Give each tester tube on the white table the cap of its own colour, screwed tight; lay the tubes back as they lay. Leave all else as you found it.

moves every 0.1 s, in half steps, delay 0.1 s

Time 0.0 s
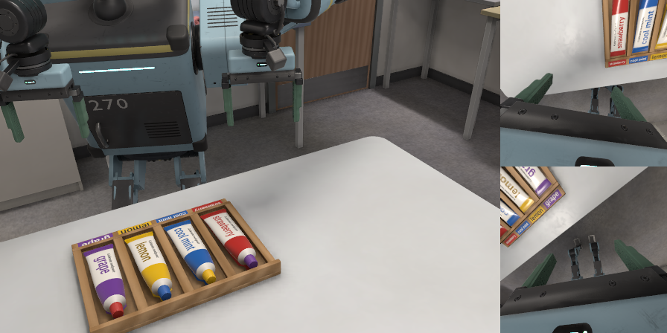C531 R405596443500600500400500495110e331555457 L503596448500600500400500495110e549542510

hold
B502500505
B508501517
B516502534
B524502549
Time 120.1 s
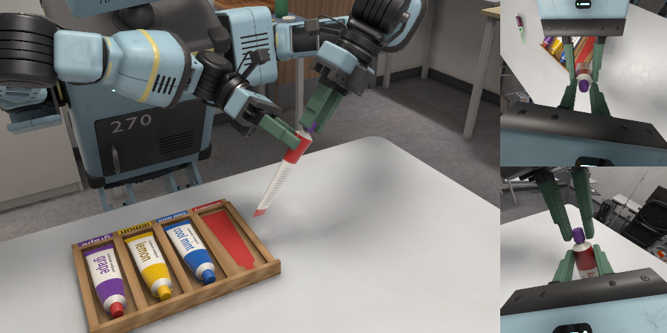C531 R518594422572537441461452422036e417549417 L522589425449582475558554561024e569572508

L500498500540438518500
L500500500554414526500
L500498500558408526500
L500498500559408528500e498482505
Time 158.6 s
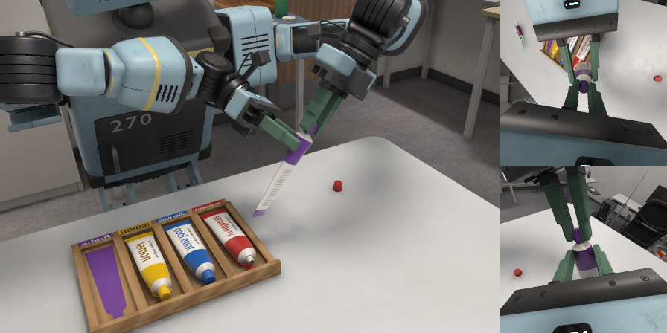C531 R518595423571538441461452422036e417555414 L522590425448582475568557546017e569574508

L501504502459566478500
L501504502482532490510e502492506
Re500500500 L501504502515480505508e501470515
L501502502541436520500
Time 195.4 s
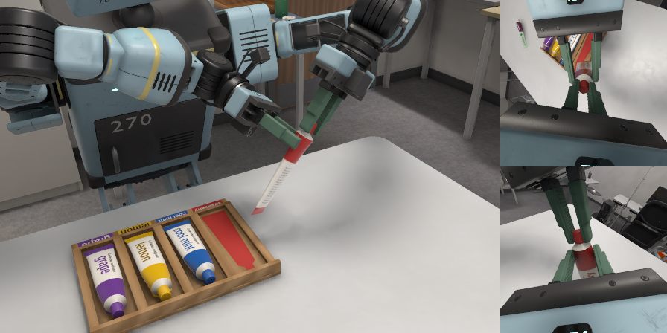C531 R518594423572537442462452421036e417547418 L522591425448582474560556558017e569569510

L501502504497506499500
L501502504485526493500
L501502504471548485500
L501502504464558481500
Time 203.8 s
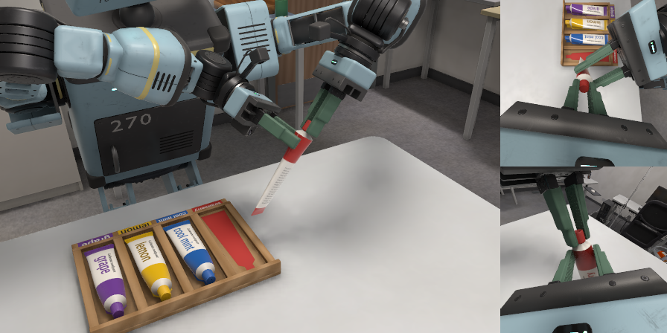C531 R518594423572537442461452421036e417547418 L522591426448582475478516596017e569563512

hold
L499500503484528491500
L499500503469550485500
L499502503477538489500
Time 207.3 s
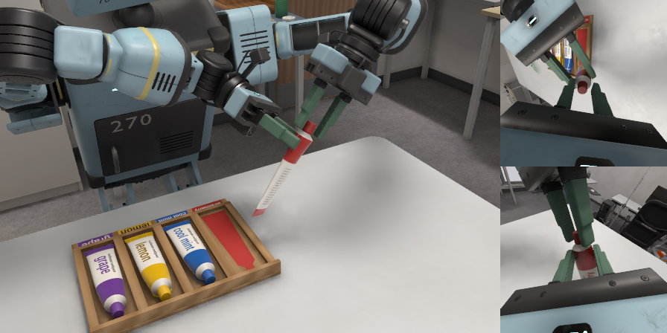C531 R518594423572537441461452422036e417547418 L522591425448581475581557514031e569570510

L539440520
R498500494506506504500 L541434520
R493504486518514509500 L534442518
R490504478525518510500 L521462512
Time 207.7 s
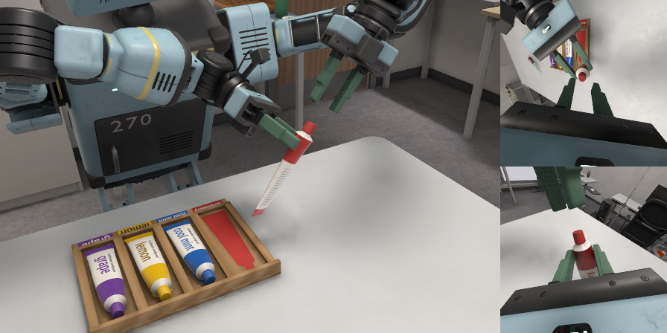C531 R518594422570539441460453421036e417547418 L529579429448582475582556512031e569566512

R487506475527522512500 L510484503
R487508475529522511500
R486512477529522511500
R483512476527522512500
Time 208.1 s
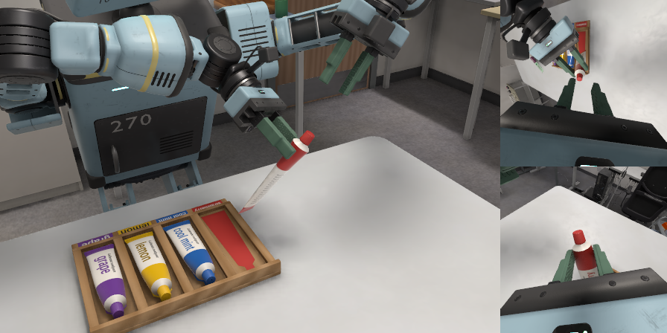C531 R516596417557557441451465420036e416548418 L532574430448582475582556513031e569564513

R483514476528524514500
R481518477530524513500
R479522478530522513500
R475524477529522511500
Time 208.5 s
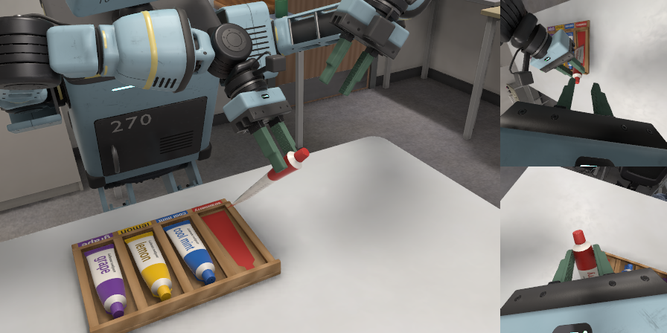C531 R512599412542574447440478423036e417550417 L532574430448582475582556513031e569564513

R476526479529522511500
R474530480530522513500
R472534480530524513500
R471536483528524514500
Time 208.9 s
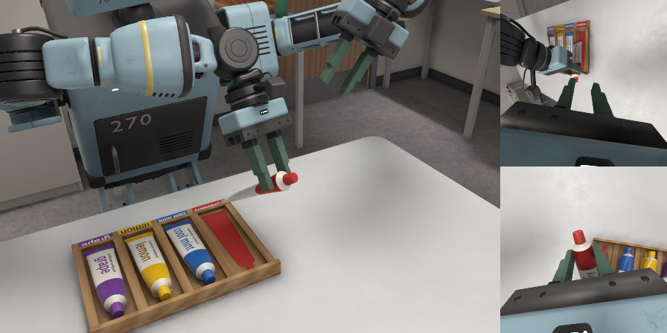C531 R507605408527587459430489430036e417555414 L532574430448582475582556513031e569564513

R469538485528522514500
R468540486530522513500
R468542486529522511500
R468546488529522511500
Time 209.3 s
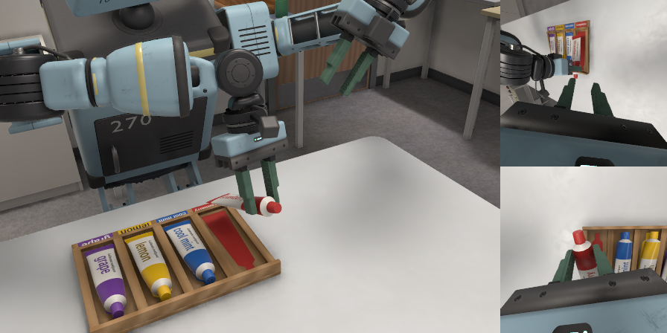C531 R500614404512596476419496441036e417561412 L532574430448582475582556513031e569564513

R467548490530524513500
R472552493525520510500
R479560495518514509500
R488554496510508505500
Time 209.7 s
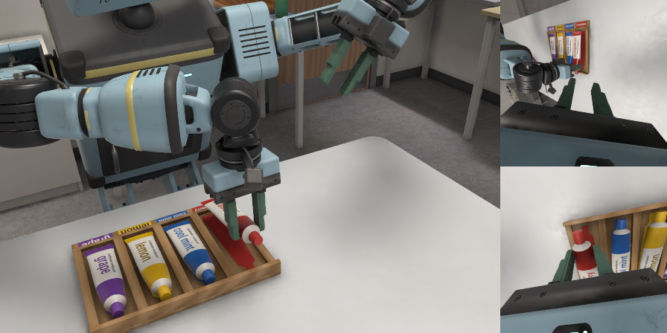C531 R494624402502600495411500455036e416569409 L532574430448582475582556513031e569564513

R496536499
R498518501502500499500
R501506502500500500516
R500500500
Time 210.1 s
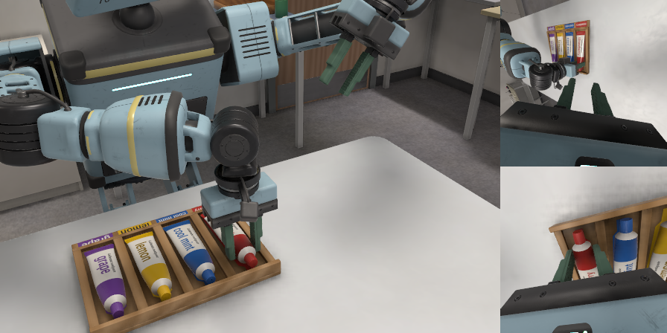C531 R492633401500600500409500458036e415575408 L532574430448582475582556513031e569564513

R500500500
hold
hold
hold
R500482500
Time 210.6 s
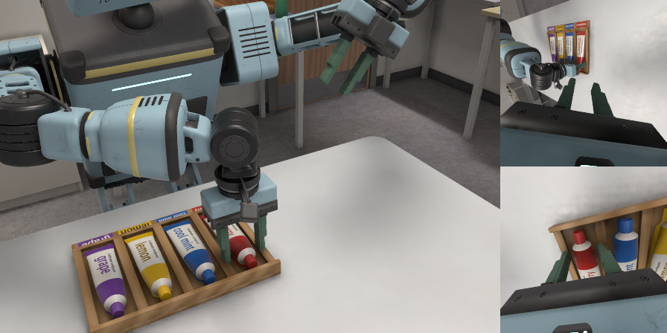C531 R492633401500600500409500458052e415575408 L532574430448582475582556513031e569564513

R498462501
R487438498
R470428498
R442436493e442458484
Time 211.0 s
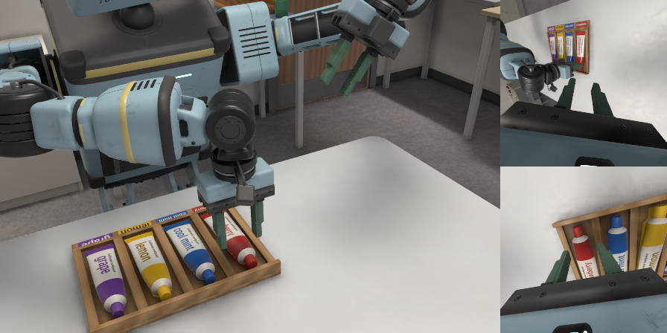C531 R490624401500600500409500458052e414571408 L532574430448582475582556513031e569564513

R421454492e423466478
R409462489e412474478
R408464490
R409464489
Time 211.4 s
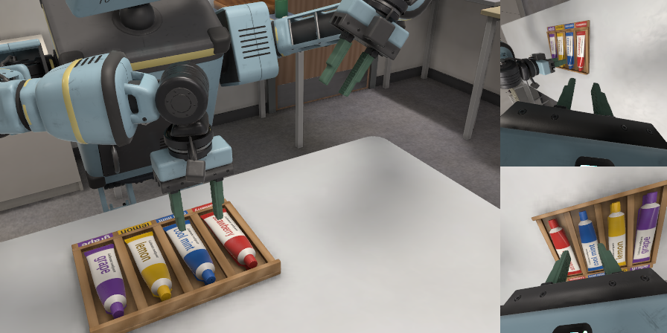C531 R473613400501600500409500458052e399564404 L532574430448582475582556513031e569564513

R410466491
R410466491
R408464490
R408464490e413490507
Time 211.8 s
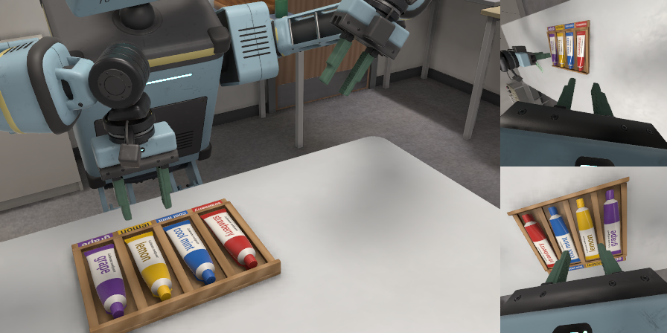C531 R454606398501600500409500458052e380561402 L532574430448582475582556513031e569564513

R410466491e417488512
R423472493e433492513
R439478494
R466486495
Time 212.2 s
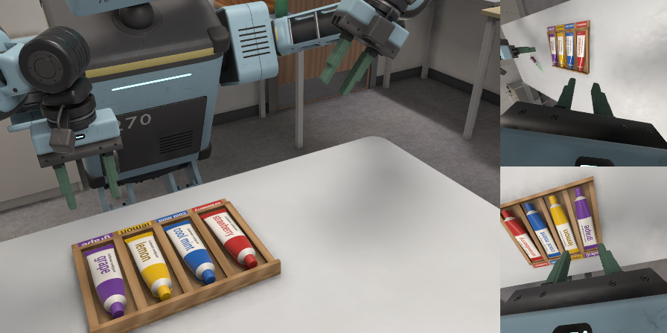C531 R436599396501600500409500458052e362559404 L532574430448582475582556513031e569564513

R489494498
hold
hold
hold
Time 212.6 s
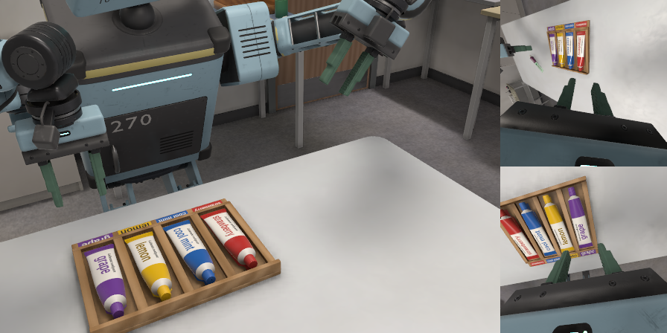C531 R433598396500600500409500458052e358559405 L532574430448582475582556513031e569564513

hold
hold
hold
hold
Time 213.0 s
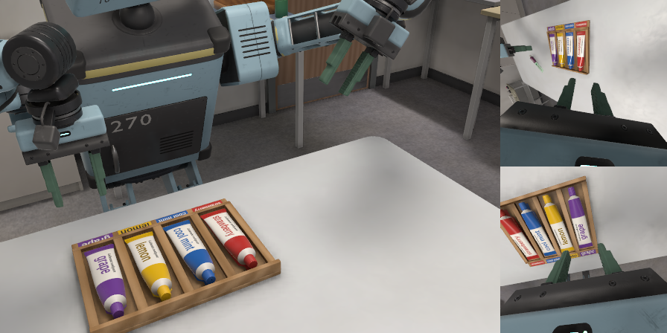C531 R433598396500600500409500458052e359559405 L532574430448582475582556513031e569564513

hold
hold
hold
hold
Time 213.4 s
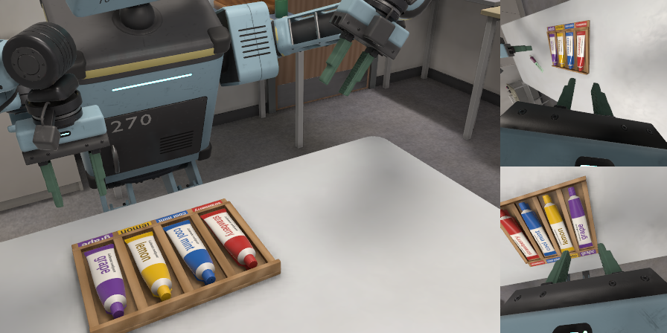C531 R433598396500600500409500458052e359559405 L532574430448582475582556513031e569564513

done
